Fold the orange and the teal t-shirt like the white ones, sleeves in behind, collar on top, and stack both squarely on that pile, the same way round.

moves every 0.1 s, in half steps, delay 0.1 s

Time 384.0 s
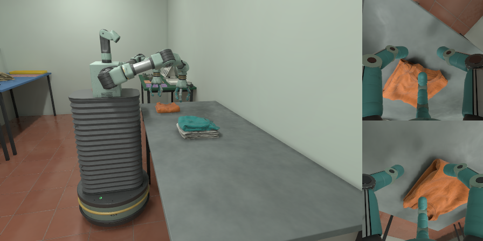C519 R505596653500600501405500470071t500459647i539522647m461523646e477518590 L453598699501600497528503596054t500535647i530483647m470483647e409531756

R517506486497510499500t500505500i495498500m504497500 L514500460
R515506489499508498500t500504500i495498500m504498500 L514500460504500501500
R510504493499506498500i496498500m504498500 L507500470
Rt500504499i495497499m505497499 L503498482
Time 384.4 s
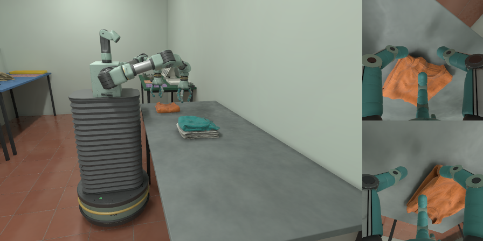C519 R508598651500600500403500475059t500464647i533520647m466520647e477519590 L455598693500600500528500596054t500535647i530483647m470483647e416530752

R499498496500502500500t500509498i489493497m511494497
Rt500502500i498498500m502499500
R497496497t500497501i502501501
hold
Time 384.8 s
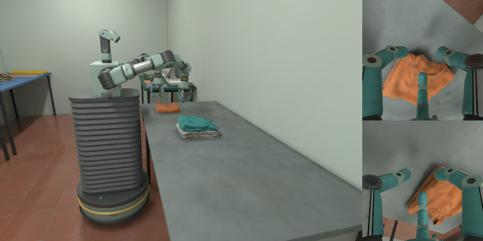C519 R508598651500600500403500476045t500469646i526515646m473516645e478520590 L456598692500600500528500596054t500535647i530483647m470483647e418530750

Rm498501501
hold
R499496496
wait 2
L507498481
